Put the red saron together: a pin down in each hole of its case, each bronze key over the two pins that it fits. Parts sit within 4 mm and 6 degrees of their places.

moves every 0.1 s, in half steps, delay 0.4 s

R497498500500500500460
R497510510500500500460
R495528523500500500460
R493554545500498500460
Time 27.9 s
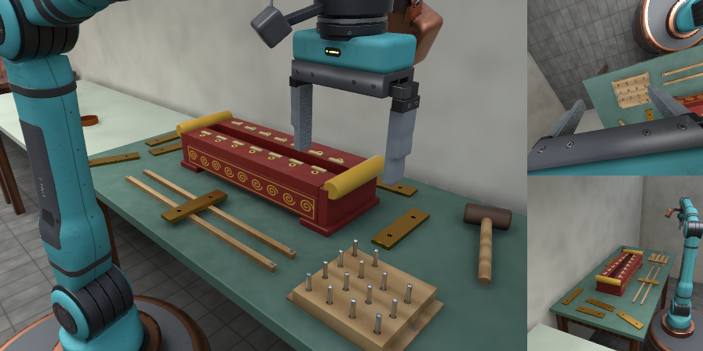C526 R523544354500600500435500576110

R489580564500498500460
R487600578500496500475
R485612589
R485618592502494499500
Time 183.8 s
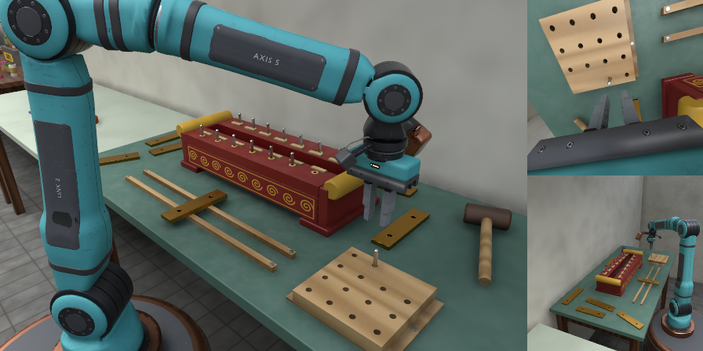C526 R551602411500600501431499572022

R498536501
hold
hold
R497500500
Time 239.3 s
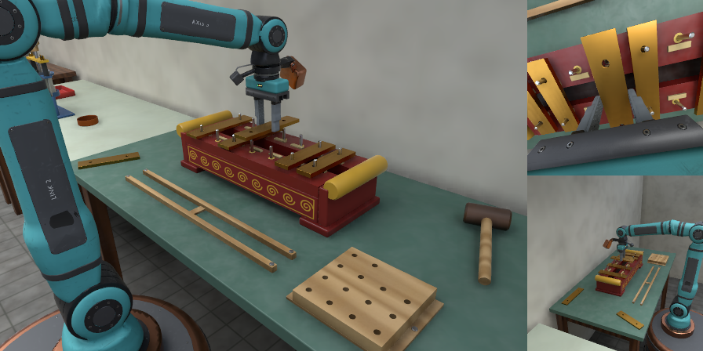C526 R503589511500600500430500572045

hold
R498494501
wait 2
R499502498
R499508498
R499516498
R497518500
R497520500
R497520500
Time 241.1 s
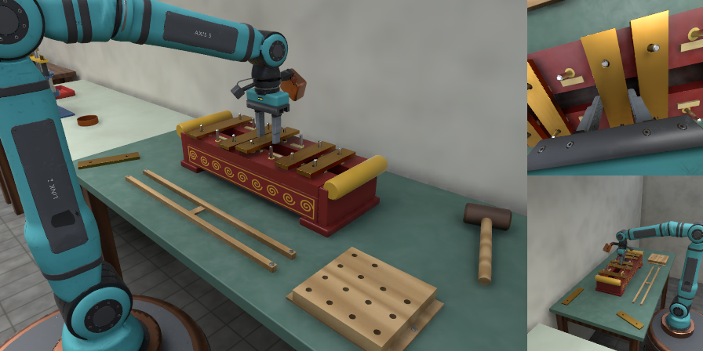C526 R503598511500600500430500572045

R497500500500500500507
hold
hold
R499496498
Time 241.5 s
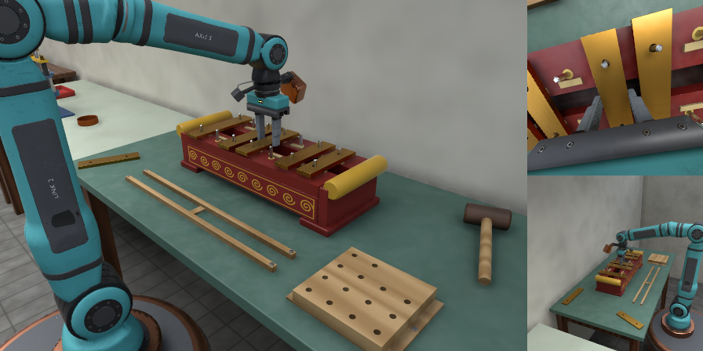C526 R503599511500600500430500572045

R500478500
R498458504
R491446529502494499500
R481446556500486500500
R474454587500474500500
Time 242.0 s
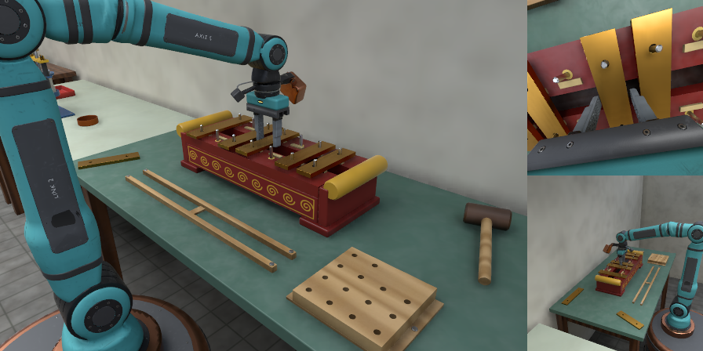C526 R503599511500600500430500572052

R468466606500462500500
R465476616500454500500
R464484619501450502500
R463488620501448502500
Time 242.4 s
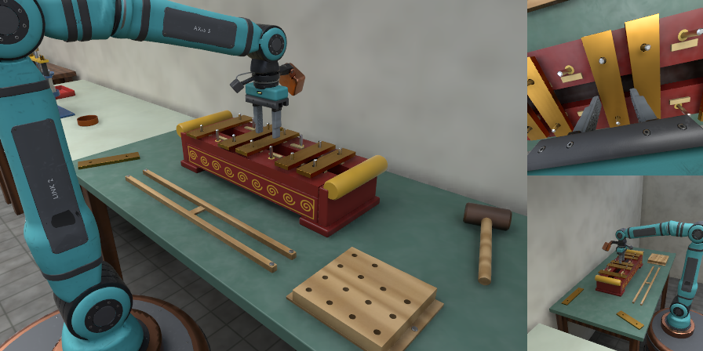C526 R502593514500600500429500570052

R464490622501448502500
R464494622501446502500
R464494622501448502500
R464496622503448500500
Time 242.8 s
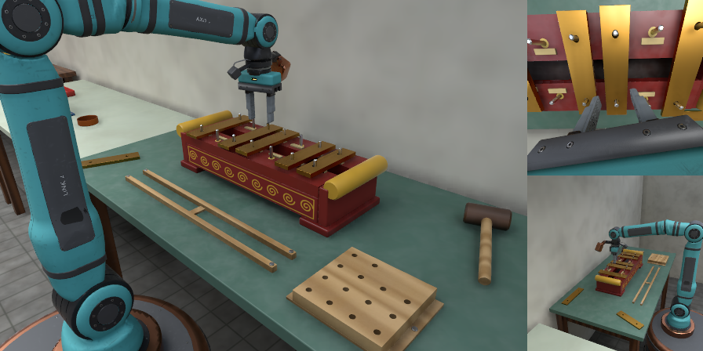C526 R497588531501600499415501553052

R464498622503448500500
R464498622502448499500
R464500622500448500500
R464500622500448500500
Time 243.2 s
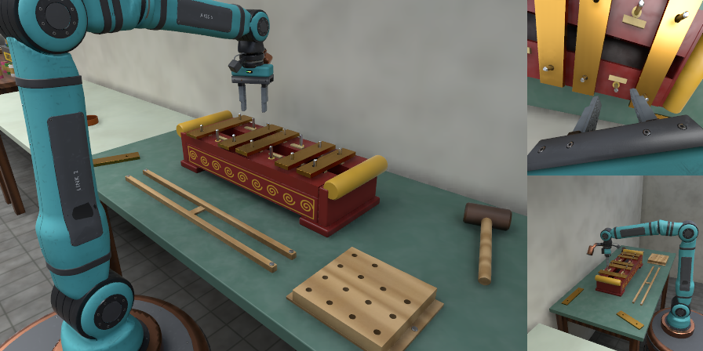C526 R493588547500600499405500531052

R464502622501448502500
R465504620501448502500
R465508620501448502500
R464512619501448502500
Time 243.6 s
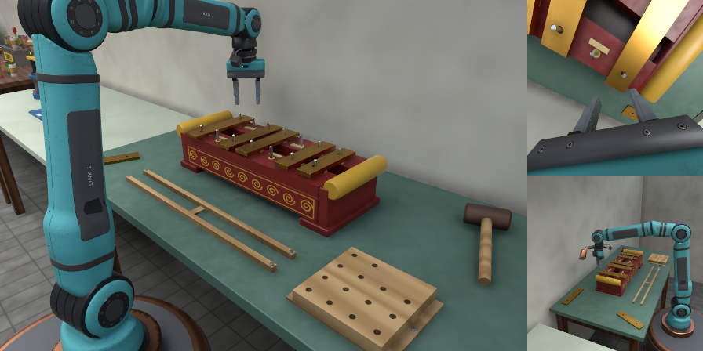C526 R487587568500600500400500500052

R464518619500448500500
R465526616500448500500
R467538612502448499500
R470552602503452500500
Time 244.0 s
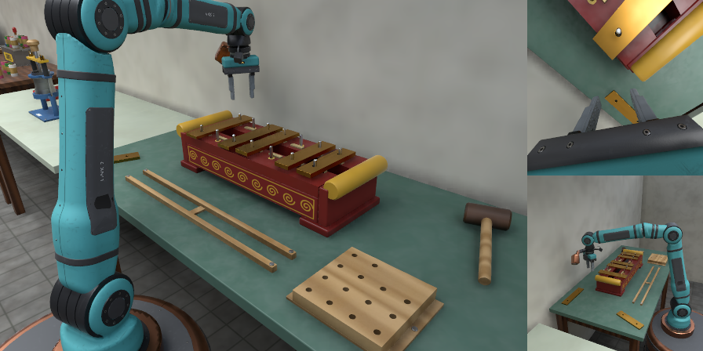C526 R482588587500600500404500473052

R475564589503456500500
R480570566501468502500
R487566541
R494552519500490500500
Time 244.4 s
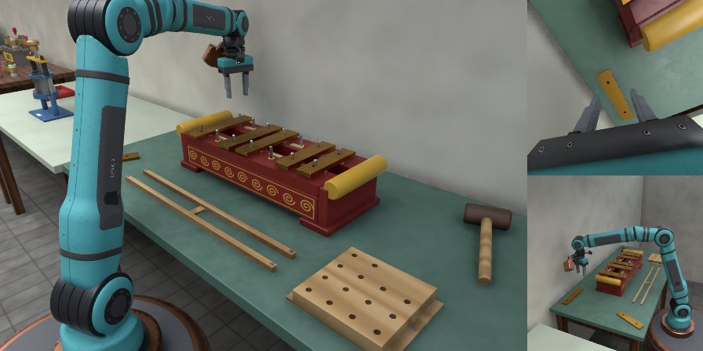C526 R476592605500600499415500448052

R496534505
R498518501
hold
hold
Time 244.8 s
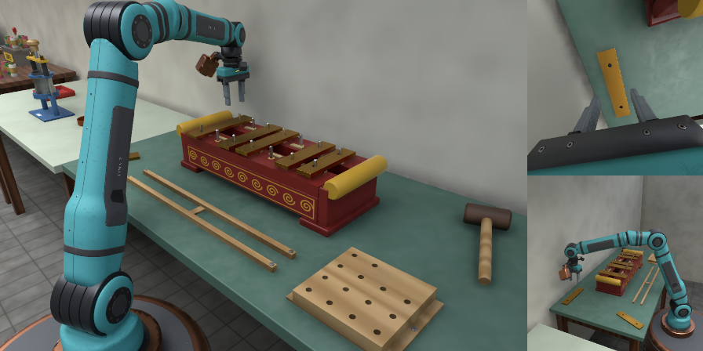C526 R473601617500600500426500433052

hold
hold
hold
hold
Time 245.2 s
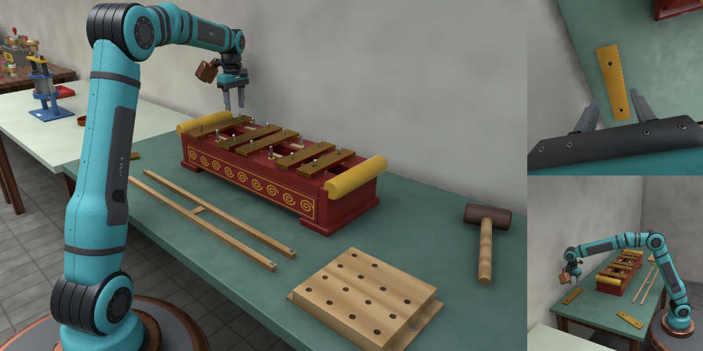C526 R473607618500600500428500431052

R499496496
R501496494
hold
hold
R500496497
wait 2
R495512503500500500518
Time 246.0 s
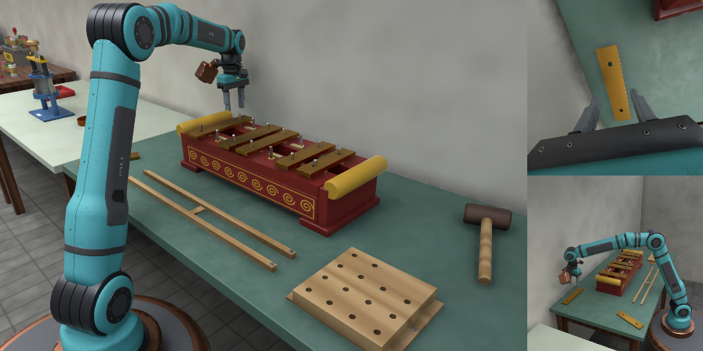C526 R473607618500600500428500431052

R491530509
R486552515
R484566516
R484572516501502502500
R488572514
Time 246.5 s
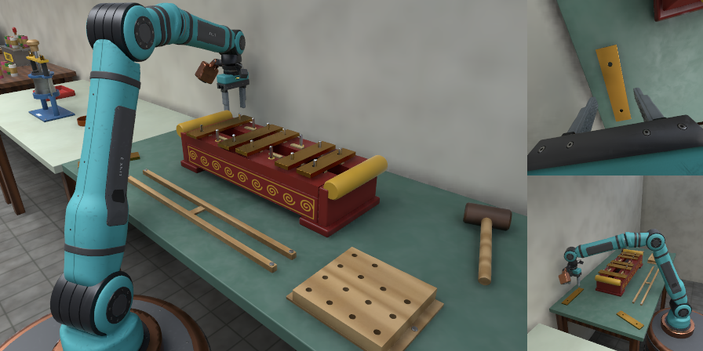C526 R473608618500600500428500431070

R491562509
R495552503
R497538500
R499528498
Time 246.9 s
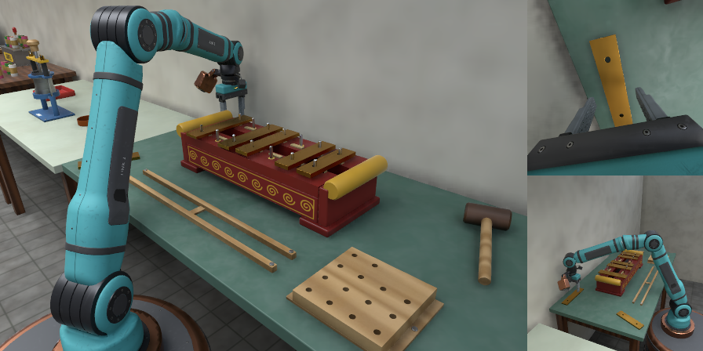C526 R471618621500600500428500431070

R499518498
hold
hold
hold
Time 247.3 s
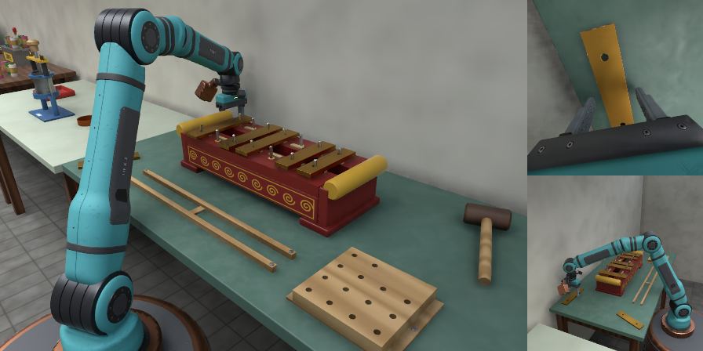C526 R470626622500600500427500431070

hold
R500496497500500500460
R500496497500500500460
R500496497500500500460
R499496498502500499460
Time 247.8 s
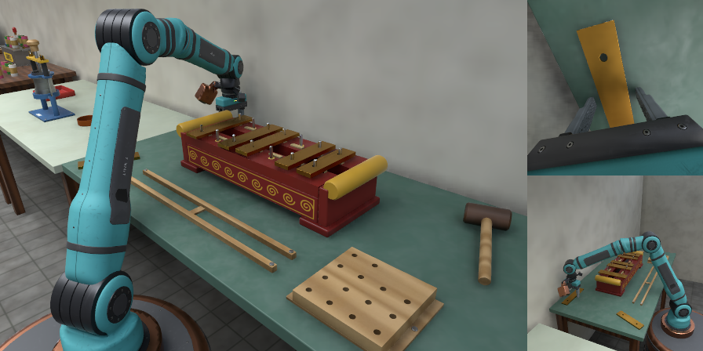C526 R470628622500600500427500431070

R499496498502500499490
R499496498500500500490
R499488498500500500490
R499470498
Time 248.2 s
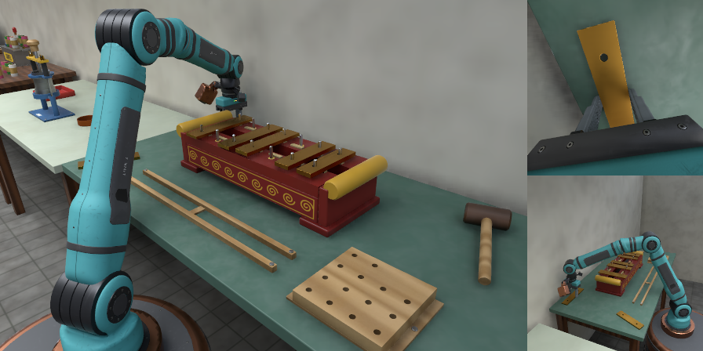C526 R470628622500600500427500431048

R500438497
R499398496502502499500
R500368490500510500500
R501360484500524500500
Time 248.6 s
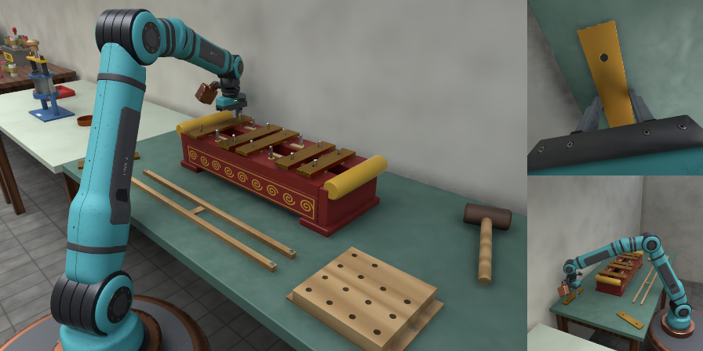C526 R470628622500600500427500431048

R503366473500536500500
R505378459500546500500
R507390444502550499500
R507402431502552499500
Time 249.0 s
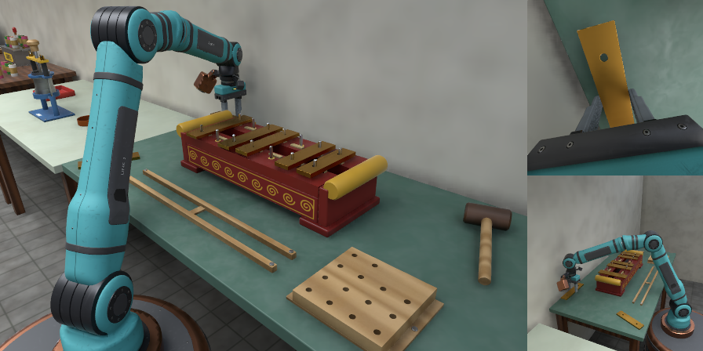C526 R470618622500600500426500432048

R508414418502552499500
R510428407500550500500
R512440400500550500500
R513450395500550500500
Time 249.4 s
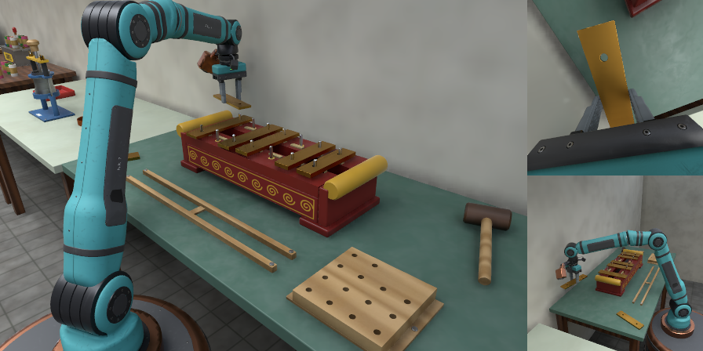C526 R470597616500600500412500452048

R513462390500552500500
R510470387500552500500
R512478386500552500500
R514482385500552500500
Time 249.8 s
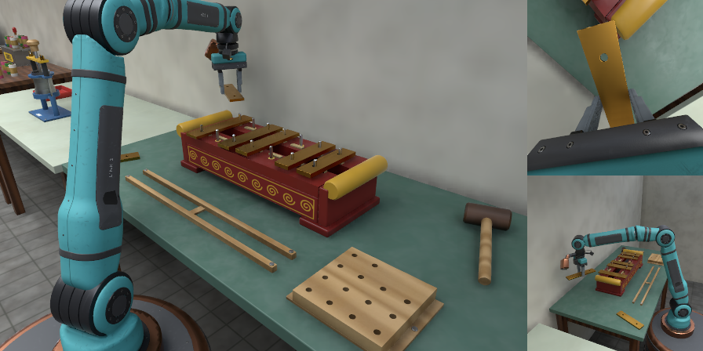C526 R472588605500600500403500475048

R514488385500550500500
R514490385500550500500
R511492384500550500500
R511494384500552500500
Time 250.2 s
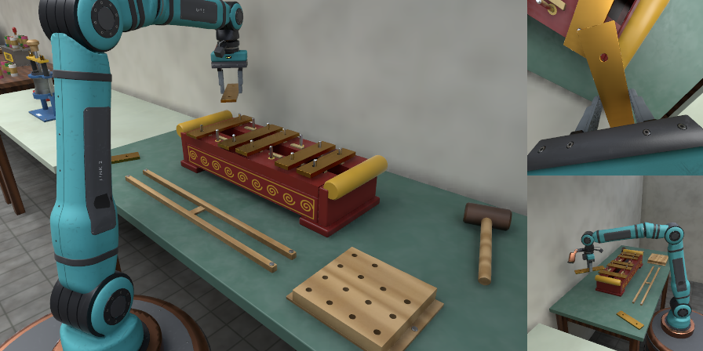C526 R474584586500600500400500506048

R511496384500552500500
R514498385499552498500
R514500385499550498500
R514502385499550498500
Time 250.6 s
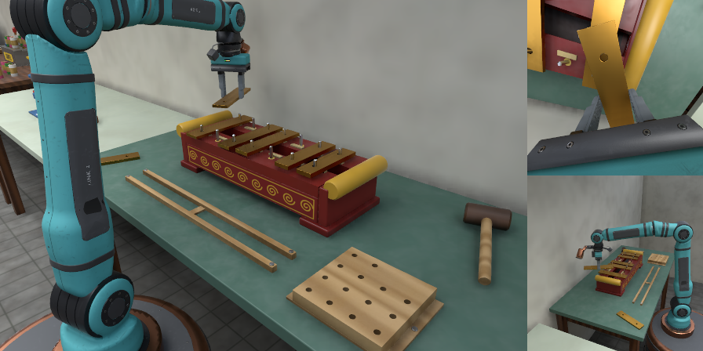C526 R476583569500600500405500532048

R512506389500544500500
R510510400500534500500
R509514423500522500500
R506518449
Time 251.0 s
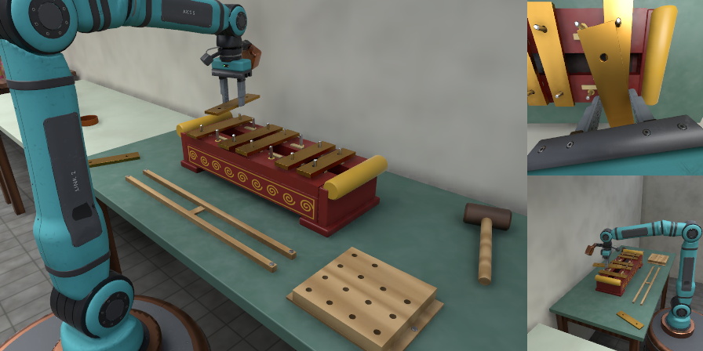C526 R478584551500600500418500557048

R504516470
R500510486
hold
hold
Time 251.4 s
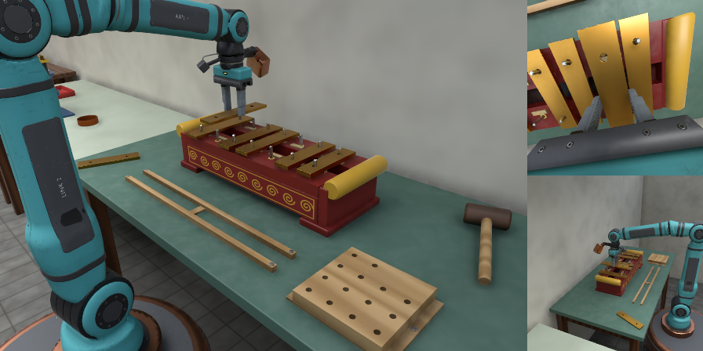C526 R479587537500600500430500571048

hold
hold
hold
hold
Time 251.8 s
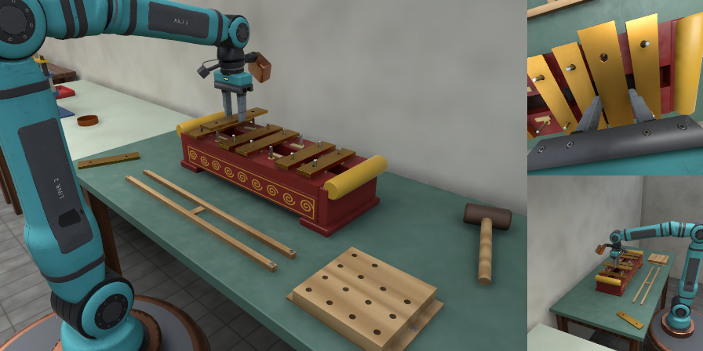C526 R480589535500600500430500572048

R498494501
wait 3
R499492498
hold
hold
R500500497
R500508497
R500516497
R499520498
R499520498
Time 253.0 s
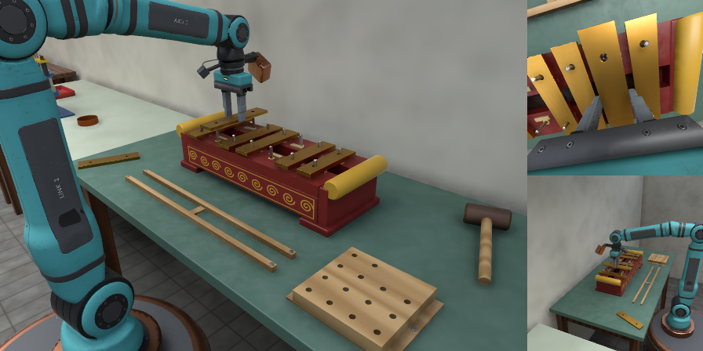C526 R480589535500600500430500572048

R499520498
R499520498
R499520498
R499518498
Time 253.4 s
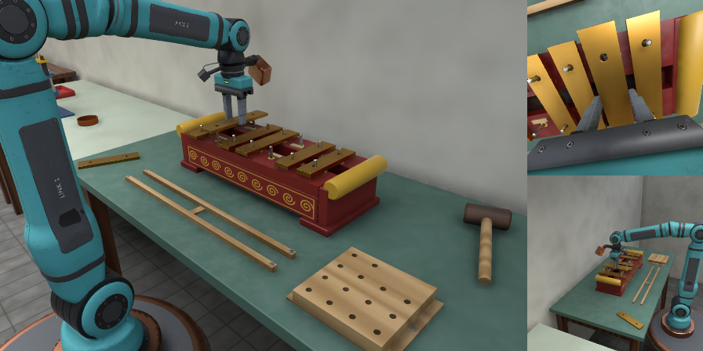C526 R480592535500600500430500572048

R499516498
R499510498
hold
hold
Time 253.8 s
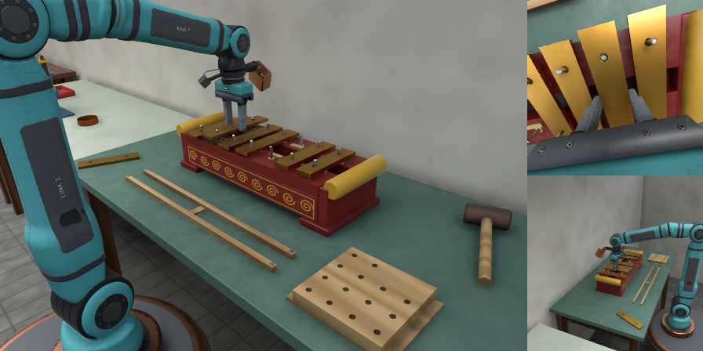C526 R480596535500600500430500572048

hold
R499500498500500500510
R499500498500500500506
hold
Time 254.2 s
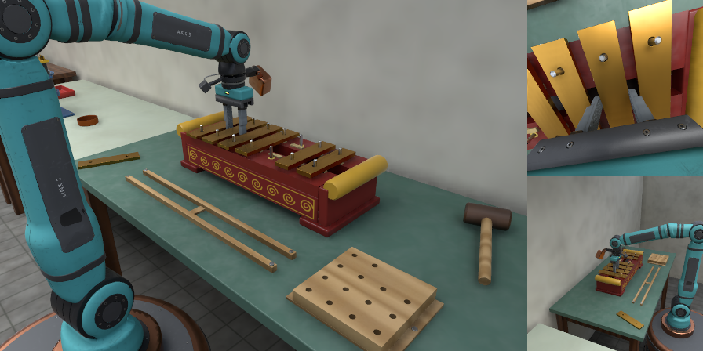C526 R480599535500600500430500572048

hold
R499488498
R496468498
R481452501
